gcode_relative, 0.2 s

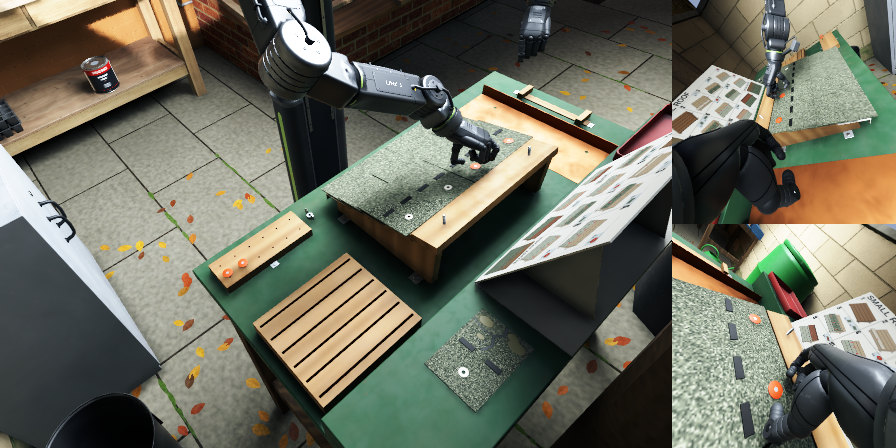R 501 5 940, 19 0 -98, 74 66 14, 23, tips 14 15 90, 14 64 91, 5 36 61, -8 34 54, -18 33 48. L 388 304 1021, 0 0 -100, -51 86 0, 8, tips 14 -25 90, 15 -54 92, 5 -36 62, -9 -34 55, -18 -33 50. Base. Camera 899 -661 1625, -53 37 -76, 64 76 -8

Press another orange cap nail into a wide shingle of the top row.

T1 G91 G1 X-12.5 Y-29.0 Z5.5 A0.4 B0.3 C-4.2 S16.6
T1 M100 (thumb) 0.2 2.7 0.1
T1 M100 (index) 0.5 -5.7 0.0
T1 M100 (ring) 0.0 -0.1 1.4
T1 M100 (little) -0.4 0.0 1.2
T2 G91 G1 X-0.2 Y0.3 Z0.0
